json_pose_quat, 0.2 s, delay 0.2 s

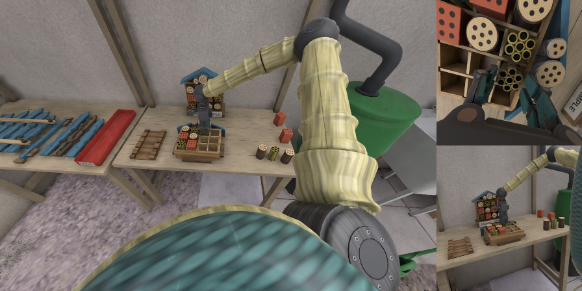R 767 -260 114, 0 -1 -100, 86 -51 0, 55. Head -26 49. Camera 121 -35 736, 58 -29 -76, -44 -90 0
{"arm": {"position": [0.767, -0.260, 0.114], "rotation": [0.003, 0.868, 0.497, -0.001], "gripper": 0.055}, "head": [-0.455, 0.863]}

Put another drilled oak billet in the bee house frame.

{"arm": {"position": [0.726, -0.296, 0.161], "rotation": [0.001, 0.851, 0.525, -0.001], "gripper": 0.065}, "head": [-0.453, 0.863]}
